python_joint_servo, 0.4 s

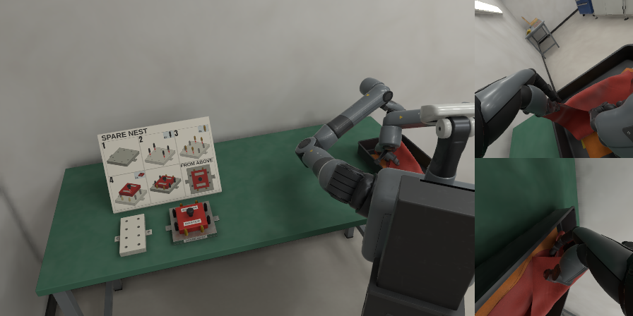R joints 120 19 -107 81 -102 60 -143, 557 107 868, 32 -53 -78, 73 67 -15, 21, tips 17 21 124, 26 72 125, 6 44 75, -13 41 67. L joints 56 48 -28 95 78 -78 -6, 652 128 964, 3 -6 -100, -62 78 -7, 0, tips 15 -41 124, 24 -52 125, 6 -45 63, -14 -43 56. Torso joints 521. Base. Camera -802 129 1778, 73 36 -58, 41 -91 -6
right.servo_j([2.089, 0.325, -1.864, 1.406, -1.779, 1.050, -2.502])
right.gripper.move(0.021)
right.move_thumb(0.017, 0.021, 0.124)
right.move_index(0.026, 0.072, 0.125)
right.move_middle(0.006, 0.044, 0.075)
right.move_ring(-0.013, 0.041, 0.067)
left.servo_j([0.985, 0.832, -0.486, 1.660, 1.358, -1.369, -0.098])
left.gripper.move(0.000)
left.move_thumb(0.015, -0.041, 0.124)
left.move_index(0.024, -0.052, 0.125)
left.move_middle(0.006, -0.045, 0.063)
left.move_ring(-0.014, -0.043, 0.056)
torso.move(0.521)
base.move(0.000, 0.000, 0.000)

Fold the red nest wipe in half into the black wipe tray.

right.servo_j([2.081, 0.350, -1.875, 1.411, -1.786, 1.033, -2.517])
right.move_thumb(0.017, 0.020, 0.124)
right.move_index(0.026, 0.071, 0.125)
left.move_thumb(0.019, -0.056, 0.119)
left.move_index(0.023, -0.036, 0.120)
left.move_ring(-0.013, -0.042, 0.057)
